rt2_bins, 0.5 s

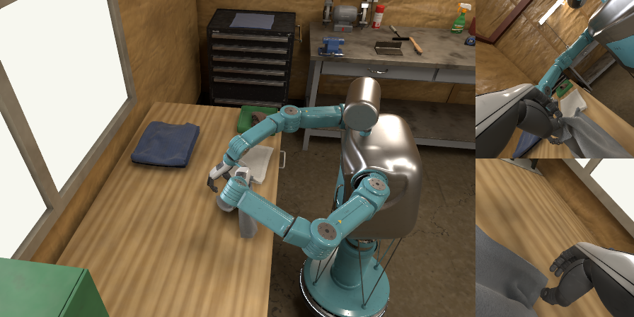R 644 81 897, -13 -3 -99, 95 27 -14, 35, tips 15 22 124, 21 72 125, 4 72 125. L 525 243 1078, 2 -37 -93, -3 93 -37, 0, tips 16 -42 123, 21 -59 126, 3 -53 124. Base. Camera 409 1161 1979, 12 -76 -64, -99 -16 1

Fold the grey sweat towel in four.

0 127 129 105 132 116 128 169 128 129 128 128 127 128 127 127 128 128 128 128 128 128 128 255 128 128 128 128 128 128 128 128 128 128 128 128
